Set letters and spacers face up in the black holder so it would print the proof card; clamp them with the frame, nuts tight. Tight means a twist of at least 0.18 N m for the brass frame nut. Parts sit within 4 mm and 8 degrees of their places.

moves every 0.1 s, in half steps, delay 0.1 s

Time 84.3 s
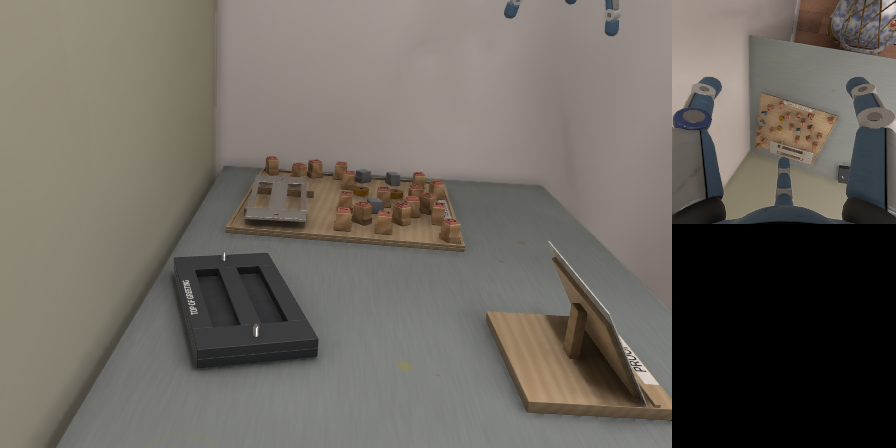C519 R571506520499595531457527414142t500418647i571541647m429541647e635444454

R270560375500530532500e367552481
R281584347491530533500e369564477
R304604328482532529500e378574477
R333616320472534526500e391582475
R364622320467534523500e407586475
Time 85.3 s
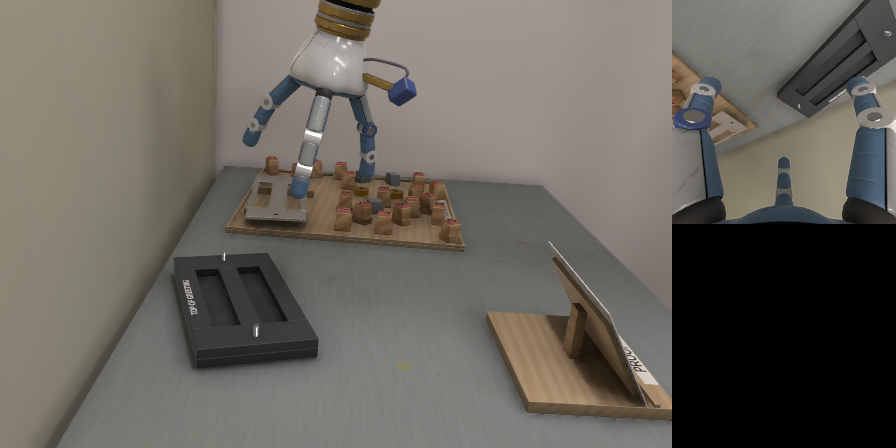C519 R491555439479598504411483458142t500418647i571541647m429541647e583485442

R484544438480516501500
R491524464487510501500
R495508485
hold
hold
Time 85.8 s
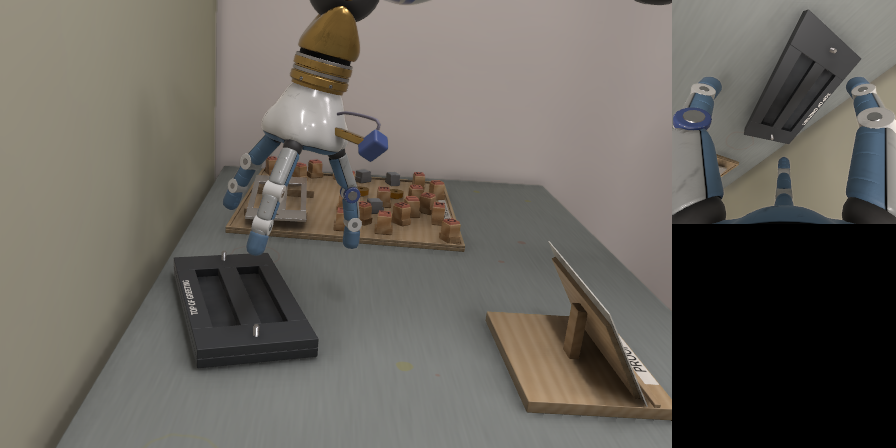C519 R488563427479598494407478471142t500418647i571541647m429541647e581490441

hold
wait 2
Rt500500499i497498500m503498500
Rt500515504i484491505m516491505
Rt500523507i480489506m520489506
Rt500524506i480489505m520489505
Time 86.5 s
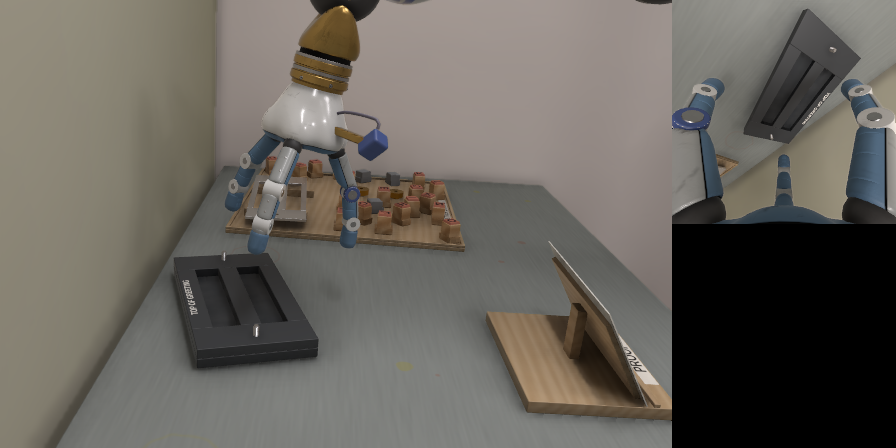C519 R488563427479597493407478470122t500430650i559534650m441534650e581490441

Rt500517502i483490502m517490502
Ri488493500m512493500
Rt500507499i491495499m509495499
Rt500508498i493496498m507496498
Rt500511498i493496498m507496498
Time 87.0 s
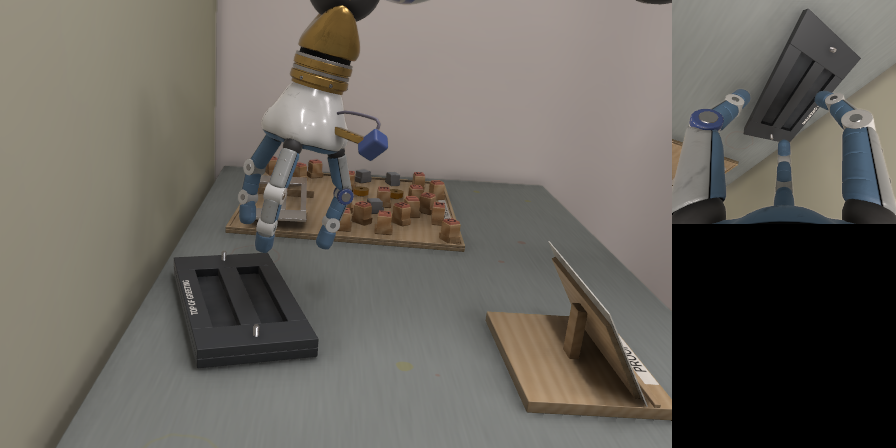C519 R488563427479597493407478470079t500450652i540523652m460523651e581490441

Rt500512497i494496498m506496498
Rt500512495i494496497m506496497
Rt500508496i494496497m506496497
Ri495497497m505497497
R501504498t500501500
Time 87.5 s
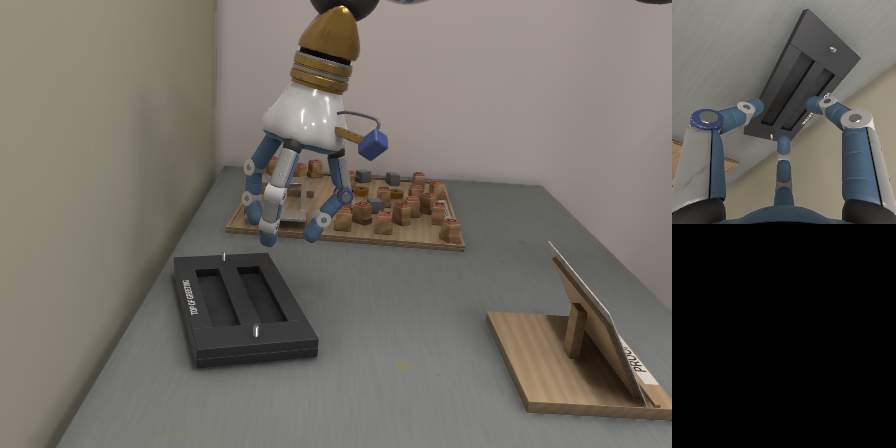C519 R488563427479597493407478470054t500466646i531518647m469518647e581490441

R501508498
R501518498
R501526498
R501534498
R501538498
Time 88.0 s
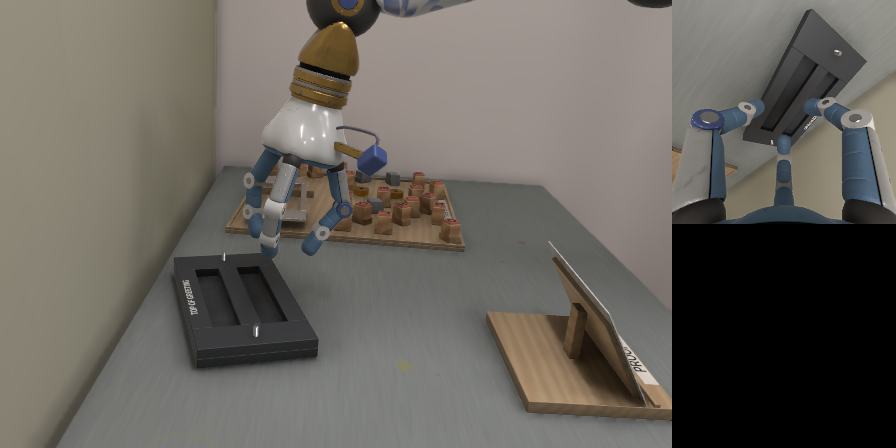C519 R488569426479598493407478470052t500466647i529517647m471517646e580492441

R500540500
R500542500
R500540500
R502536501
R502528501
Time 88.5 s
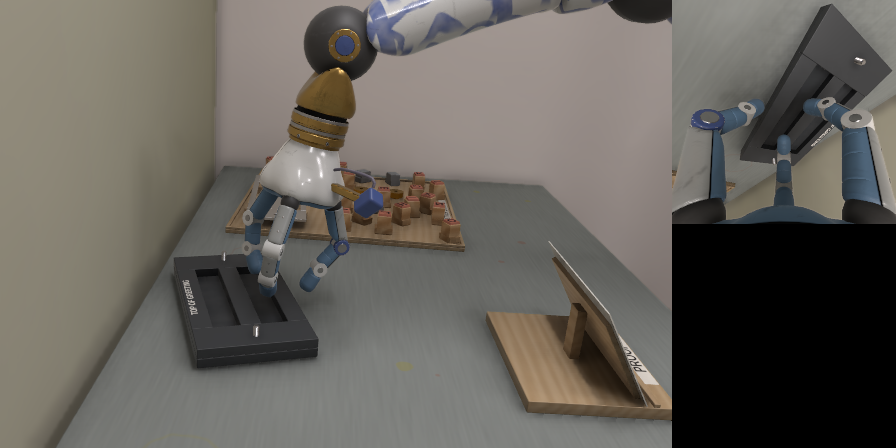C519 R488579426479598493407478470052t500466647i529517647m471517646e579496441

R500518500
R500510500
hold
R506500500
R513500501
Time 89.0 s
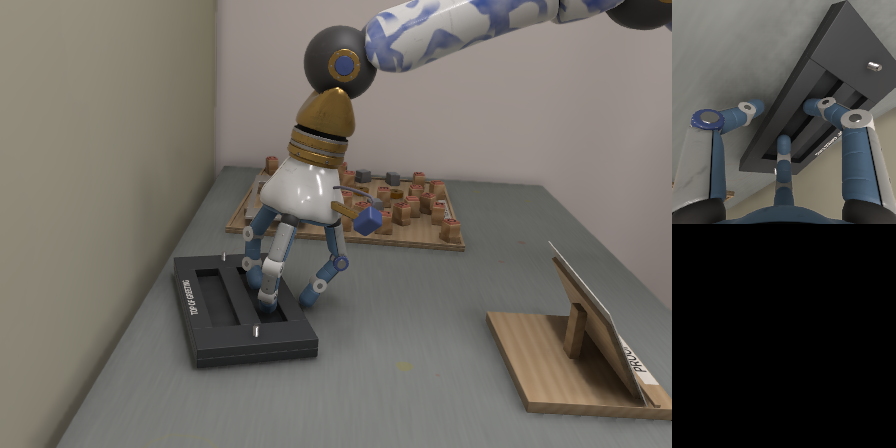C519 R488582426479597493407478470052t500466647i529517647m471517646e578496441

R523498503
R536498506
R555498507i501497500m501497500
R572500510i501489500m503488499
R584502512i500483499m505480497
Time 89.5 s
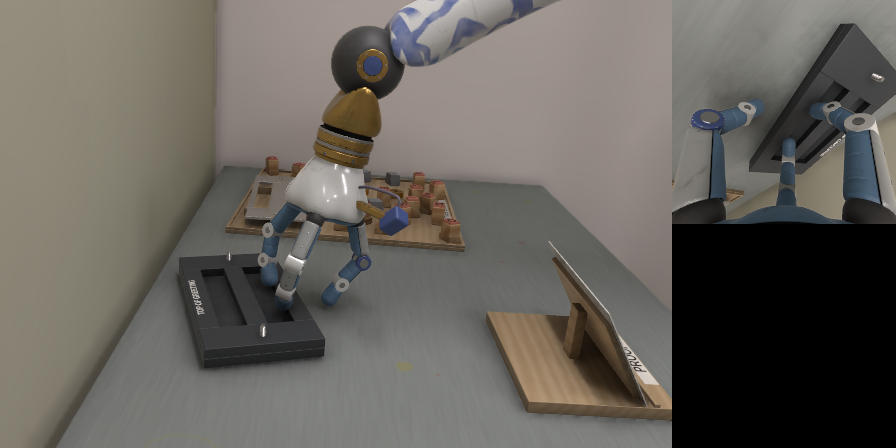C519 R497581427477597493408476470061t500466647i529527647m468528648e584484442

R588506512i496481497m511477495
R594506512i493479496
R594506512500502494500i491478495
R594506512
R592506513
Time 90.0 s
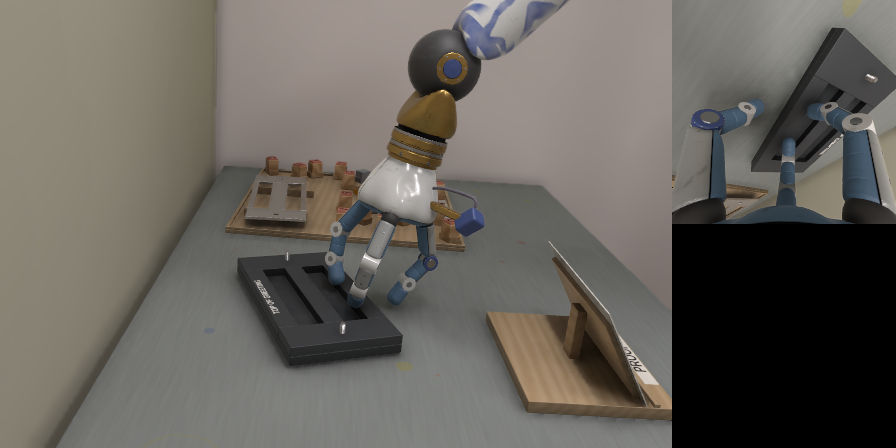C519 R517581430476597493408475471054t500466647i525521646m470525647e595469443

R577506512
R563506510
R546506508
R533506505
R516506502
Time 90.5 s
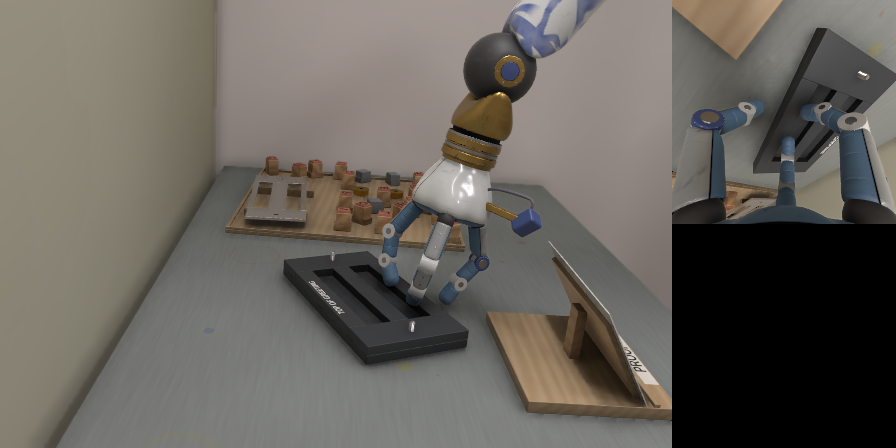C519 R528581432476597493408475471050t500466647i522517645m471523647e601463444

R508506501
R500506500
R498506499
R500506500i509506503m507486496
Ri516514504
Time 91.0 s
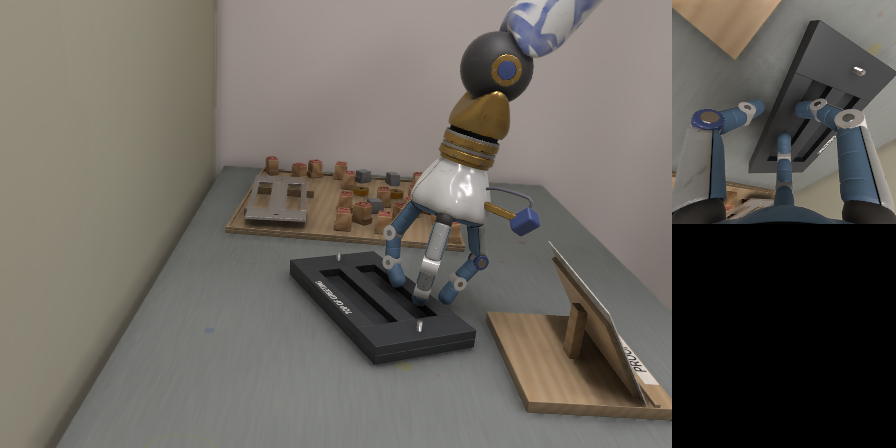C519 R527581431477597493407476471042t500466647i523509644m475514645e600464444

R504506501i514518504
Ri506508501
Ri497498499
Ri492492498
hold
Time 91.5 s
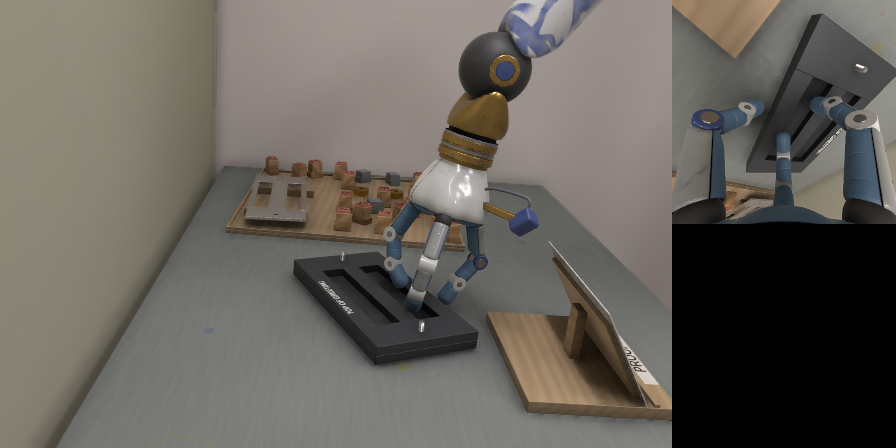C519 R527581432478597493407477470049t500466647i532520647m477512644e599464444

hold
Ri498498499
hold
hold
hold
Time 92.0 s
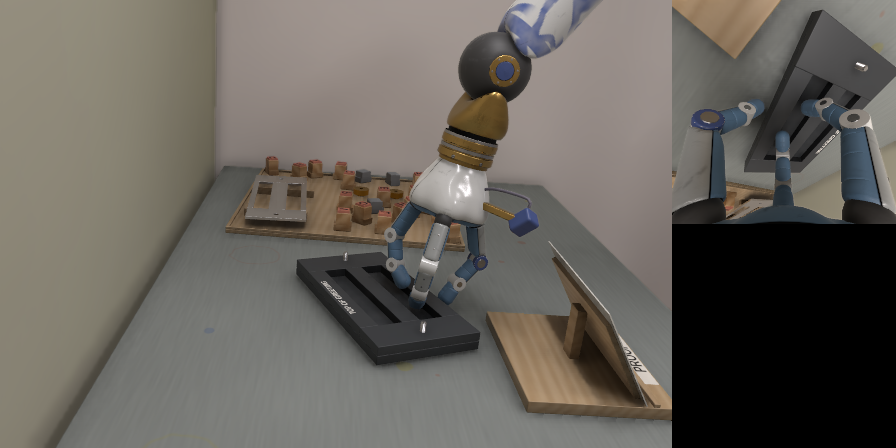C519 R527581432478597493407477471043t500466647i527515646m478510643e599464444

hold
hold
hold
hold
hold
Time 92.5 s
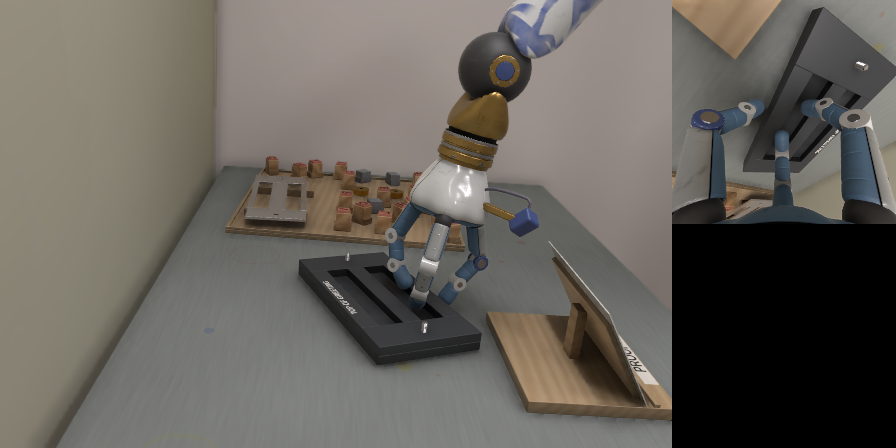C519 R527581431478597493407477471042t500466647i527515646m479509643e599464444

hold
hold
hold
hold
R502498501
R502490501
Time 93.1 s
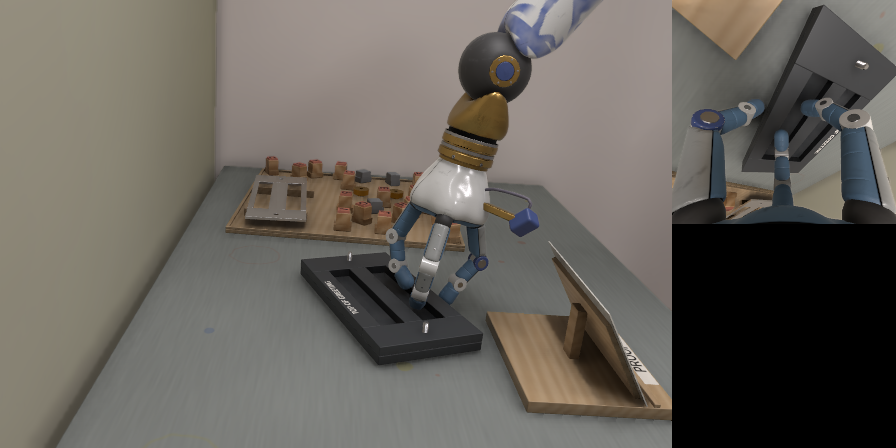C519 R527581431478597493407477471042t500466647i527515646m479508643e599464444

R502474501
R502458505
R505454519499502497500
R512464539500506496500
R524478574500510494500
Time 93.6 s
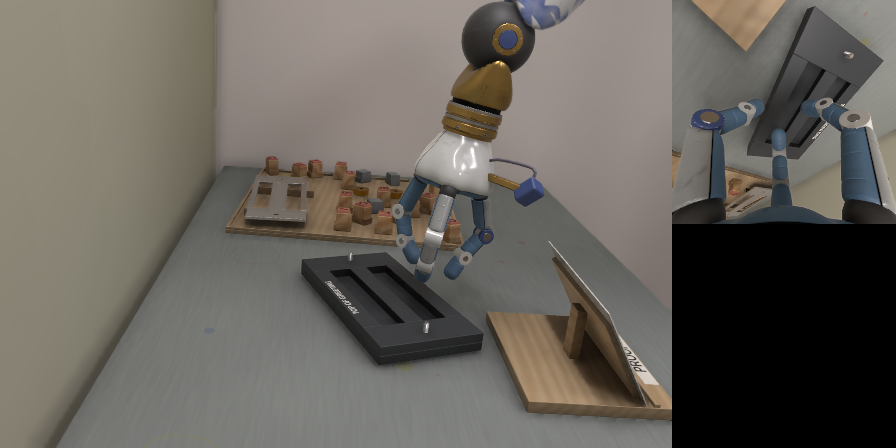C519 R529572436480598493406479473041t500466647i527515646m479504642e604460446

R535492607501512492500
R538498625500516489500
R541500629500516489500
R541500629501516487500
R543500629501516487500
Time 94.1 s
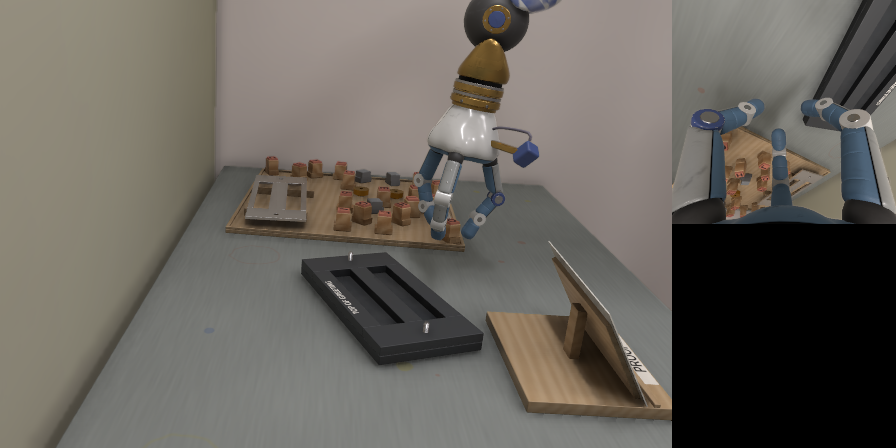C519 R539571467488599496402487486041t500466647i527515646m479504642e608457459

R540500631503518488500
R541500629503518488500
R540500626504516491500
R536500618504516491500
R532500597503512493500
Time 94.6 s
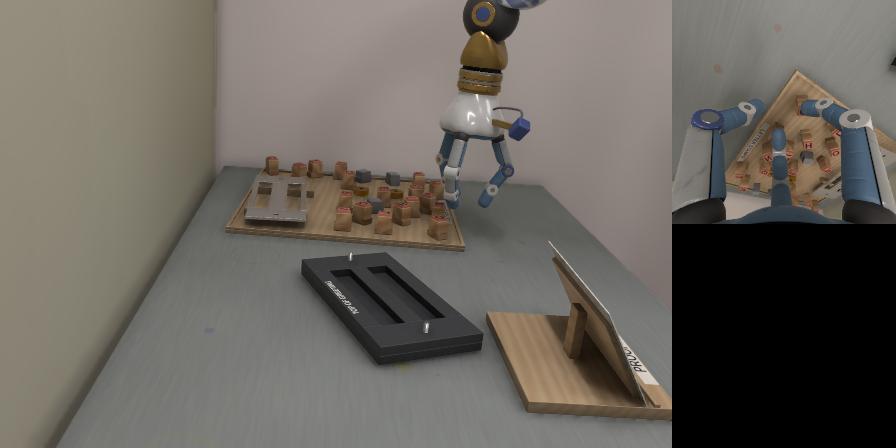C519 R550571501497600499400497501041t500466647i527515646m479504642e609460471

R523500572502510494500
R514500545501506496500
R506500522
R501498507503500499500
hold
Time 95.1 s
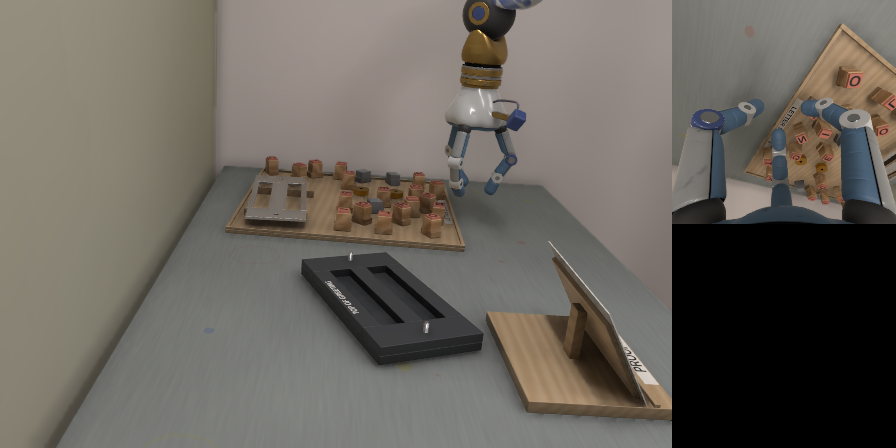C519 R553571512500600500400500505041t500466647i527515646m479504642e608462475

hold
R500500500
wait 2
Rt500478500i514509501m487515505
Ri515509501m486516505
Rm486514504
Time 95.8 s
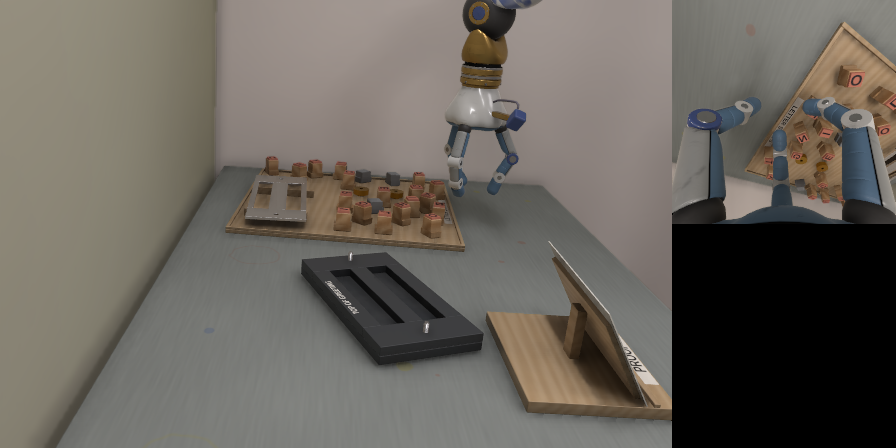C519 R553571512500600500400500505066t500450647i536520647m472514646e608462475

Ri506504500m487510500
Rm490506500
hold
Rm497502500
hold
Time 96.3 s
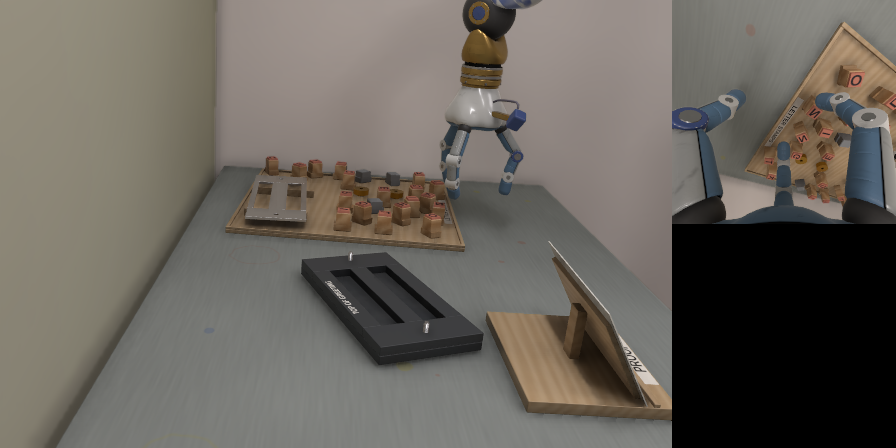C519 R553571512500600500400500505085t500444647i542524647m458524647e608462475

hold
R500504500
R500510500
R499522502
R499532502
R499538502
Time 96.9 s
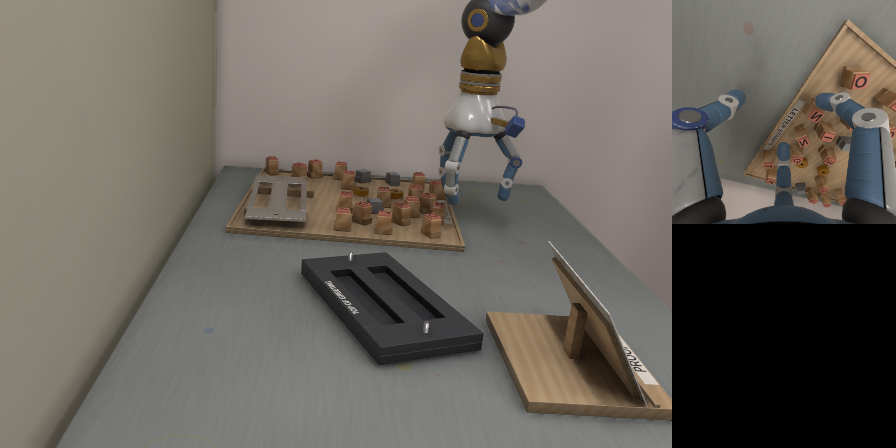C519 R553576512500600500400500505085t500444647i542524647m458524647e606463476

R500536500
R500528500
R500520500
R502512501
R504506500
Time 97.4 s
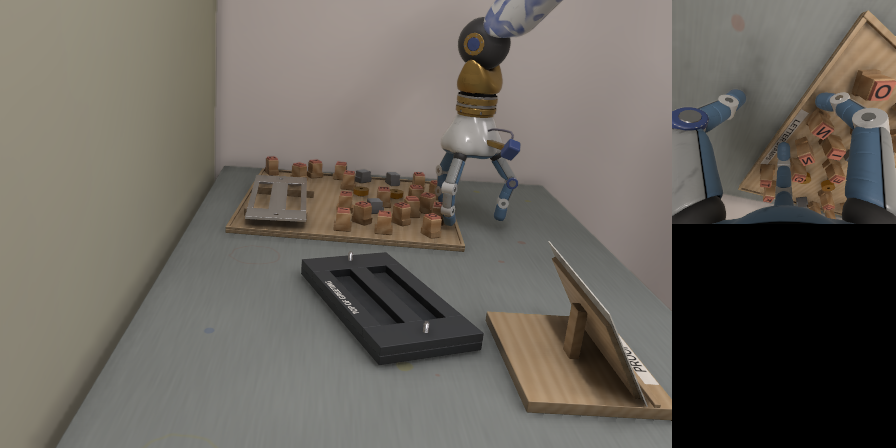C519 R553583513500600500400500505085t500444647i542524647m458524647e604466478

R510500496
R518498492
R532500489
R547500485
R558498480i502498500m501497499
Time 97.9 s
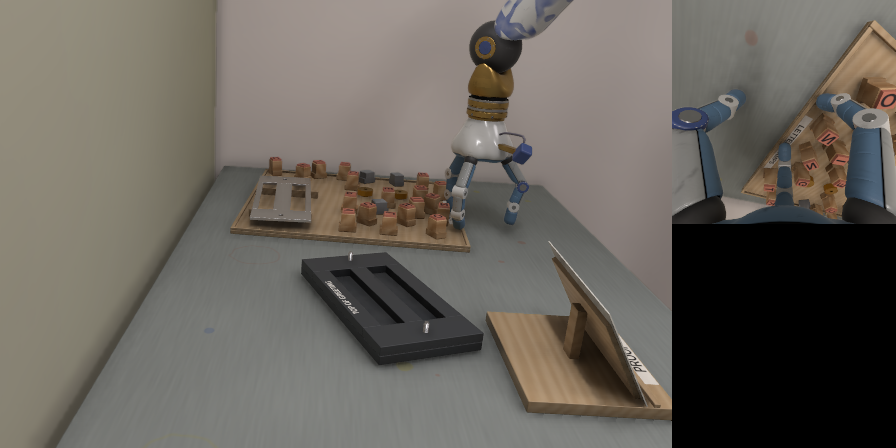C519 R559583510499600500400499505087t500444647i541526647m457526647e607463477

R565498479i502497500m501495499
R567500478i502496500m502494499
R570500476i502496500m502494499
R570498476i501498500
R570498476i499499499m502496500
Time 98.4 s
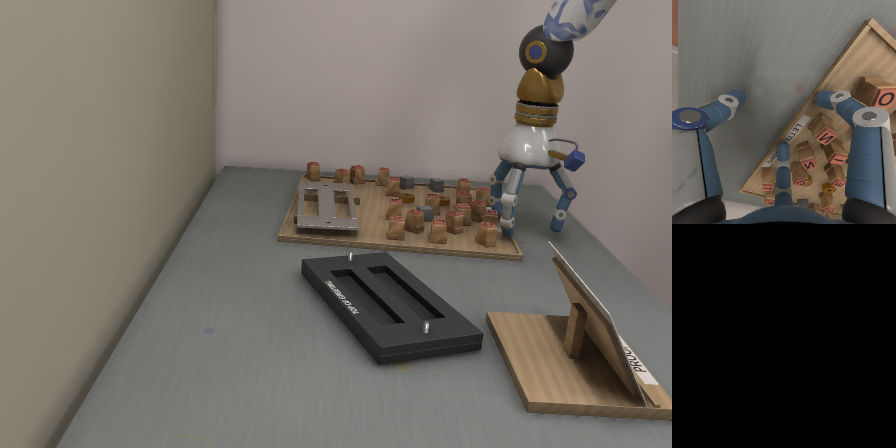C519 R577583505499600500400499505085t500444647i544522647m458522646e617456474

R567498478i498502500m501499501
R567500478i497502499m500503501
R562500480i498501500m498506501
R552500482i499501500m498506501
R538500487i501500501m499502500
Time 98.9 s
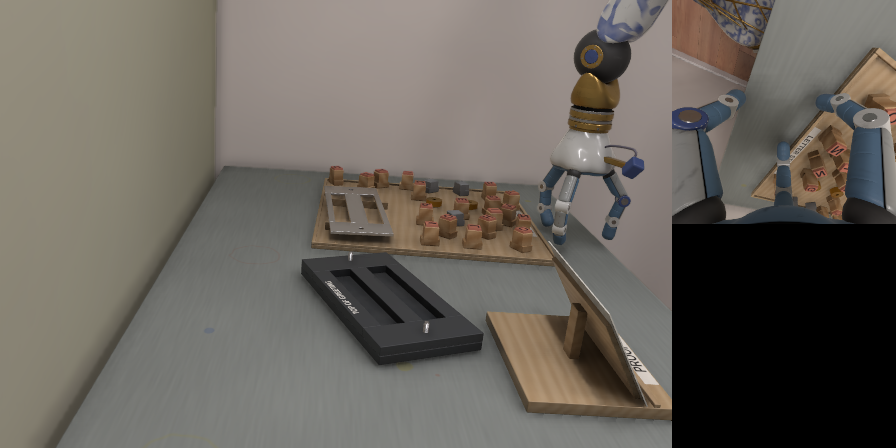C519 R594583499499600500400499505086t500444647i541525646m458525647e626450471

R523500492
R510500497
Ri500499500m500499500
R497500501
R493498501
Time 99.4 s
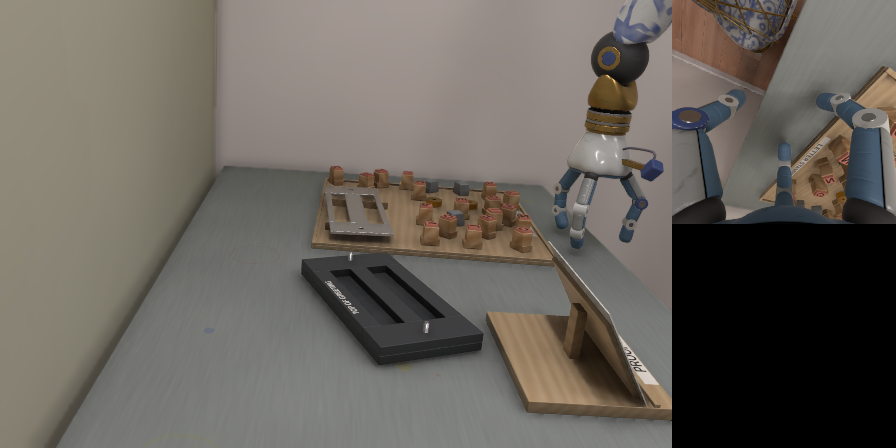C519 R597583498500600500400500505086t500444647i542525647m458525647e627450471

hold
hold
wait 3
R497496501
R492492503
R477490510
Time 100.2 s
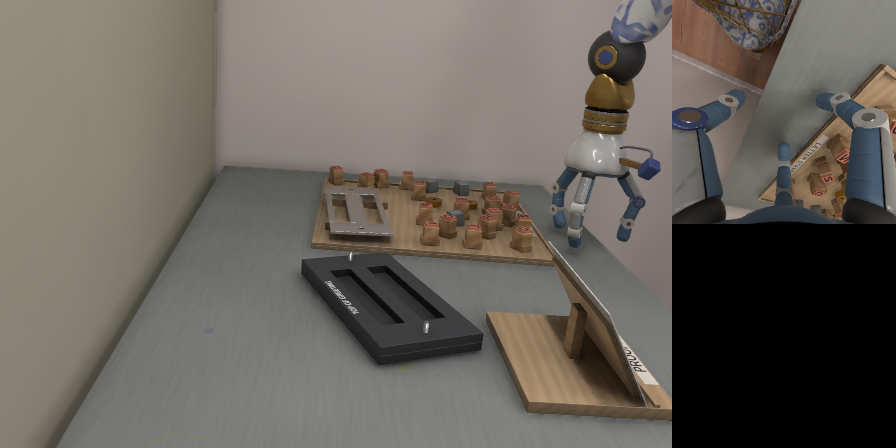C519 R595582499500600500400500505086t500444647i542524647m458525647e627450471

R461492517498498499500
R453496520
R453498520500498500500
R464500515
R476502512
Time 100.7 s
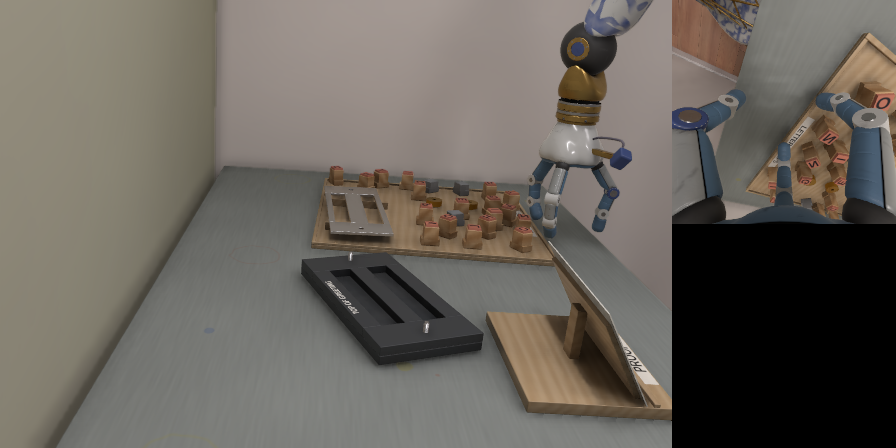C519 R585581503500600500400500504086t500444647i542524647m458525647e621453473

R487506506
R496512500
R500512500
R502510501
hold
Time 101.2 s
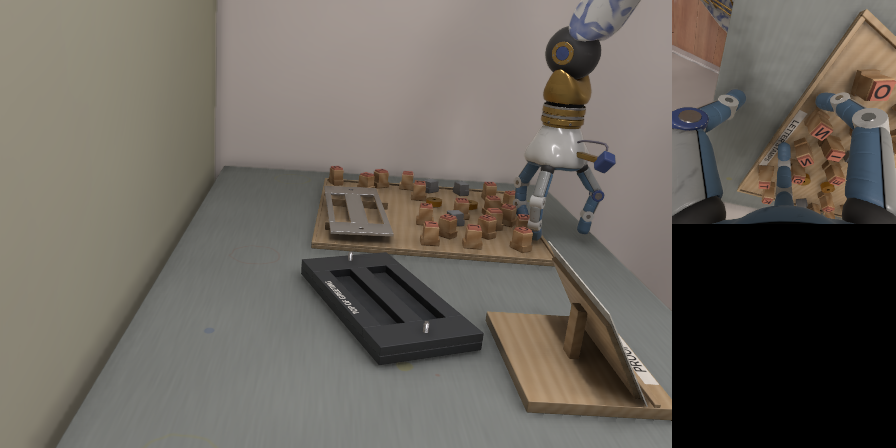C519 R583583504500600500400500504086t500444647i542524647m458525647e619454474

R502502501500498500500
R507500499
R515500495
R525500491
R535500488m500499499
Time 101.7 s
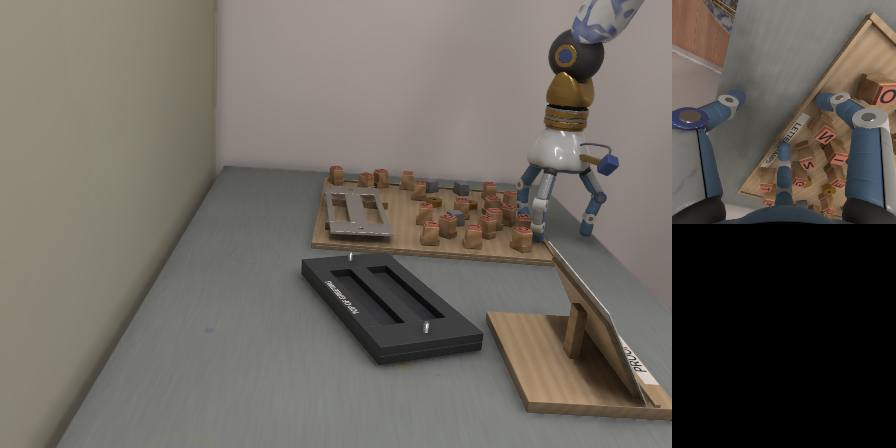C519 R585583503500600500400500503086t500444647i542525647m458525647e621453474

R543502485i501498500m500497499
R545500484i502497500m501495499
R539500488i503495500m501494500
R532500491i503495499m502494500
R517500494m502495501
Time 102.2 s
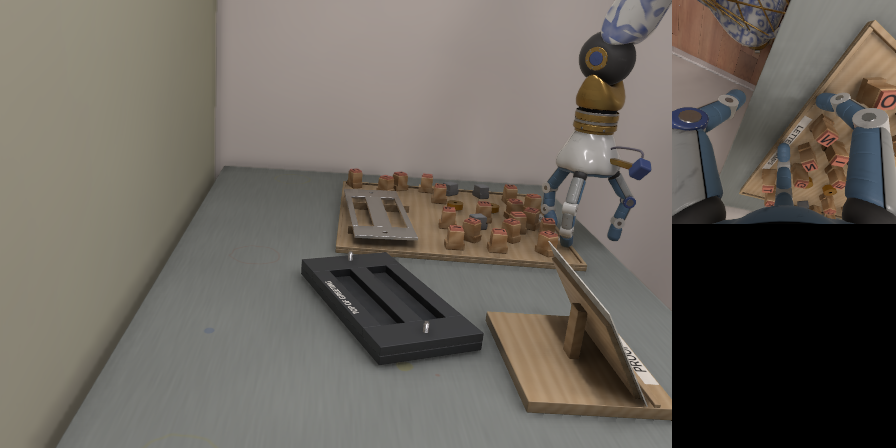C519 R595583500500600500400500503086t500444647i543523647m458523646e626450472

R508500497i501499499m502498501
R500500500
R497500501
R496502500i498503501m499504500
Rm498507499
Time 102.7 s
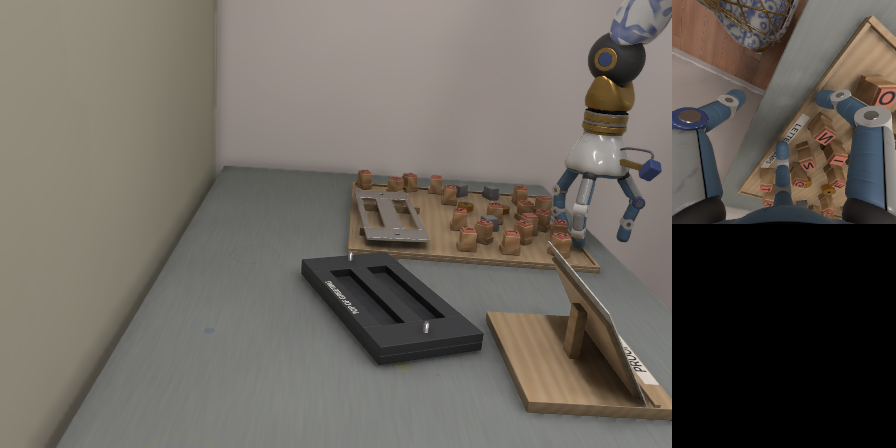C519 R596583500500600500400500503084t500444647i544521646m459521647e626450472

Rm497511499
Rm496510499
hold
Rm498500500
Rm501494501
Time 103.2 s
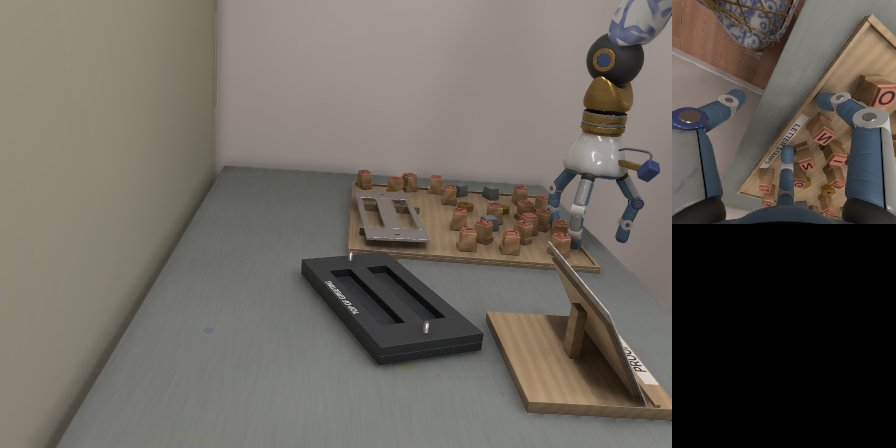C519 R596584499500600500400500503090t500444647i542524647m455532646e626450472

Rm502493501
R500498500m504491501
R500494500m506489501
R500486500m505492500
R500470500m501500500
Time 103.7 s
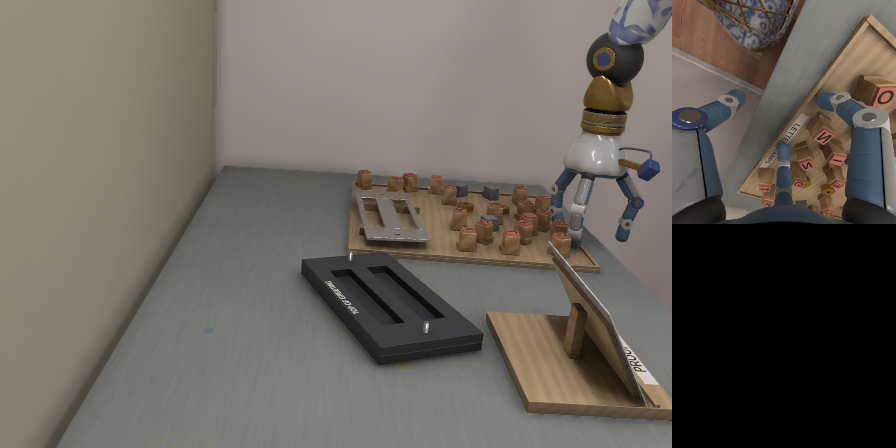C519 R596583499500600500400500503084t500444647i542524647m459521647e627450471

R499456502m498504500
R495454517500494500500m497505500
R488462536500488500500
R476478566500478500500
R466492590500468500500
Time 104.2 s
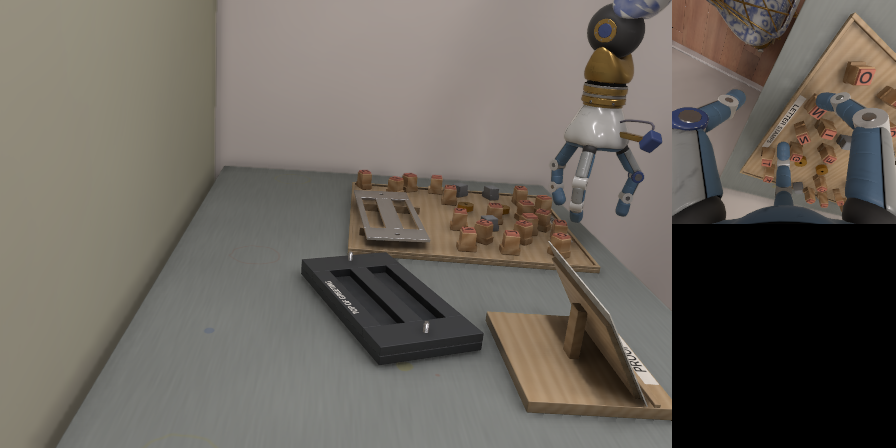C519 R594573505500600500400500497086t500444647i542524647m458523647e631448470

R462500599500464500500
R467502592500466500500
R477504568500476500500
R485504543502484501500
R492502520
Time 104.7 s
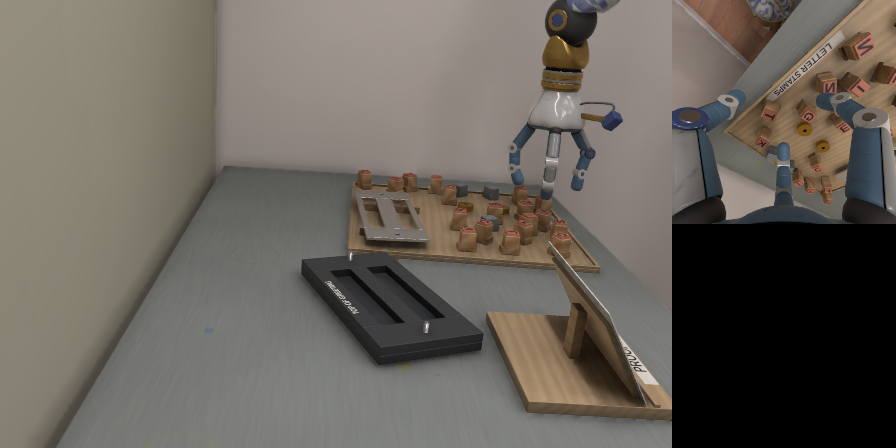C519 R586573527501600499405500470086t500444647i542524647m458524647e625455483

hold
hold
R500500500
hold
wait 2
Rt500522499i487492500m514493500
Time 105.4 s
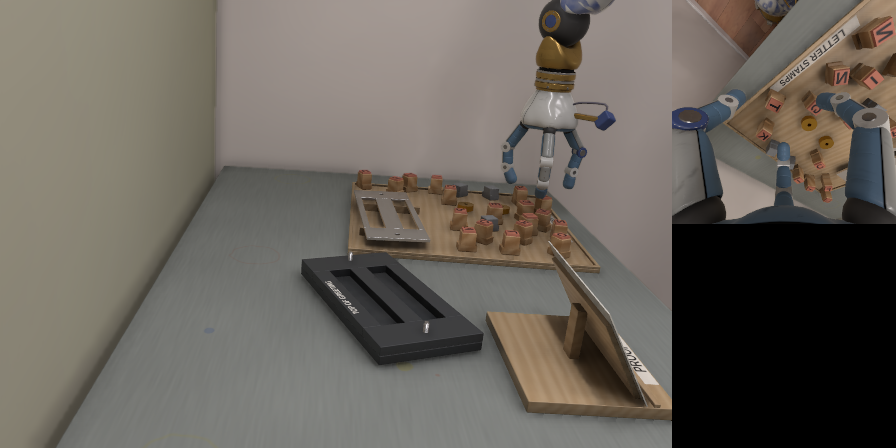C519 R585573528500600500405500468086t500444647i542524647m458524647e625455483

Rt500522500i491495503m509495503
Ri491495503m509495503
Ri491495502m510495502
Ri488493500m512493500
Ri487492499m514492499
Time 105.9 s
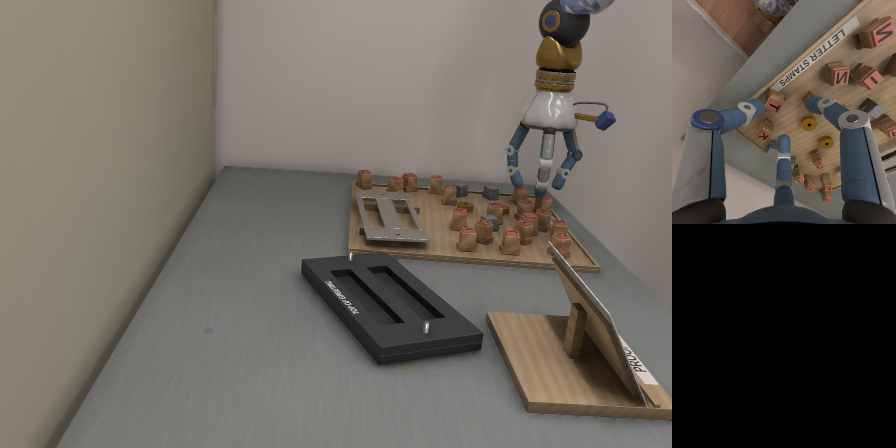C519 R585573528500600500405500468049t500466647i528516650m473516650e625455483

Ri487492498m514492497
Ri488493497m512493497
hold
Rm504498499
hold
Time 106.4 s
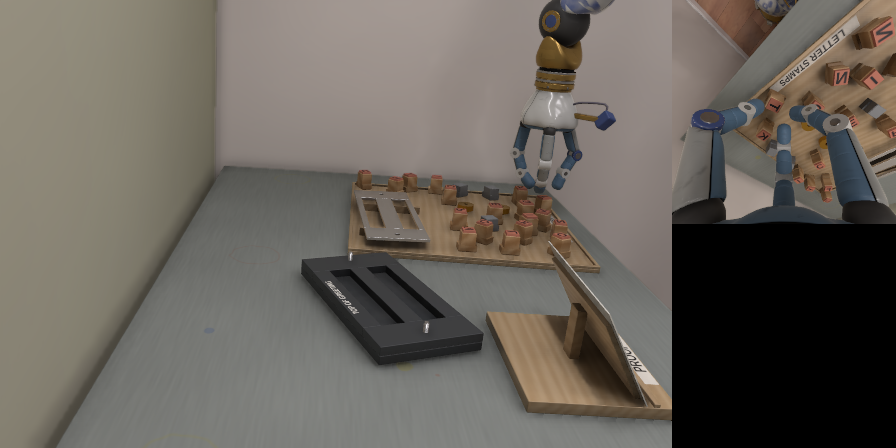C519 R585573528500600500405500468025t500466647i512507646m488507647e625455483

hold
R502502501500496500500
R503506499500494500500
R503516499500494500500
R503524499500494500500
R502526501
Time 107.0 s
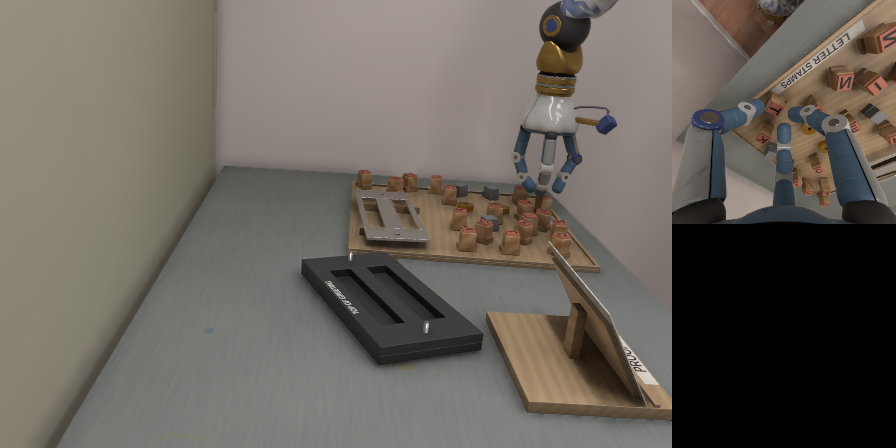C519 R586576528500600500407500464025t500466647i512507646m488507647e624456485

R502524501
R500516500
R500510500
hold
hold
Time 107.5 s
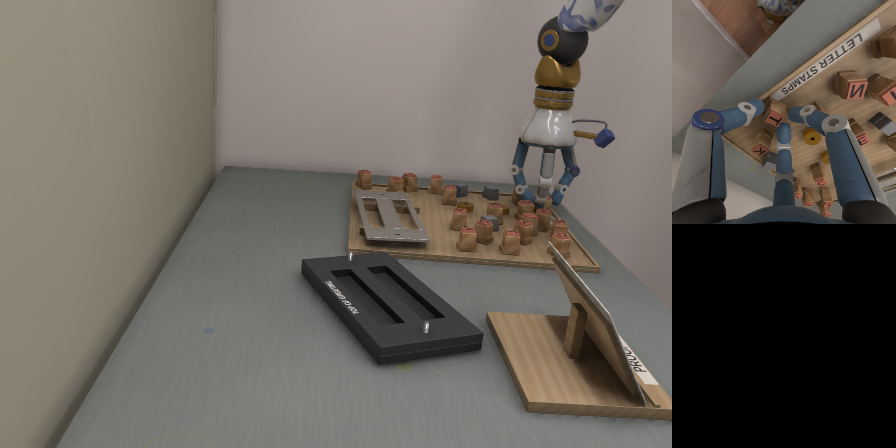C519 R586580528500600500407500464025t500466647i512507646m488507647e622458486

hold
Rt500507500i496498500m503498500
hold
Rt500506500
Rt500503500
Rt500504499i498498500
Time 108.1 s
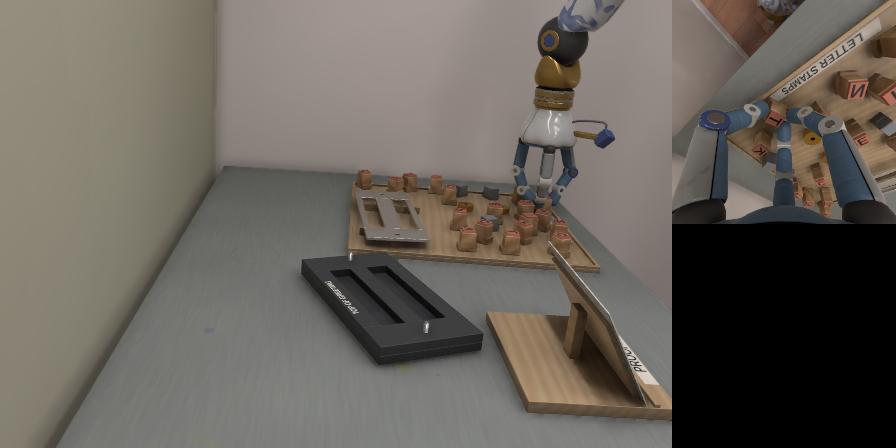C519 R586580528500600500407500464017t500472647i509506647m491506647e622458486

Rt500506498m502498499
Rt500507498i497496499m503498499
Rt500507497i497496498m503497499
Rt500507497i497495497m503496498
Rt500507497i497494496m503495498
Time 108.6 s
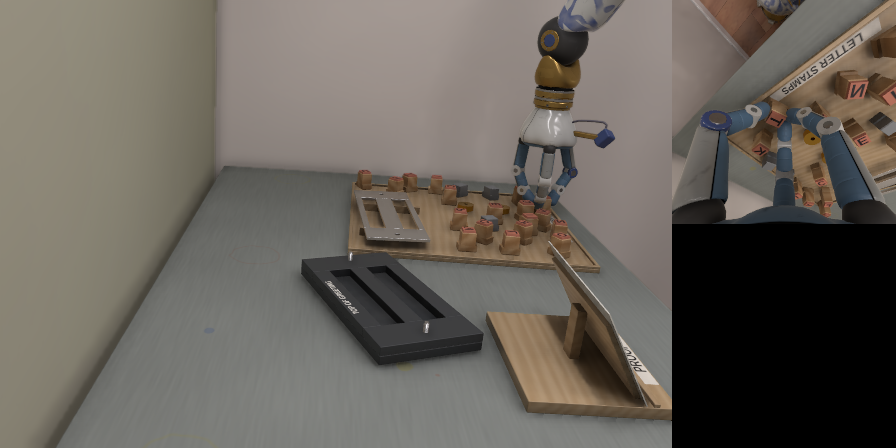C519 R586580528500600500407500464015t500474646i509506647m492506647e622458486

hold
hold
R500494500
R500486500
R500470500
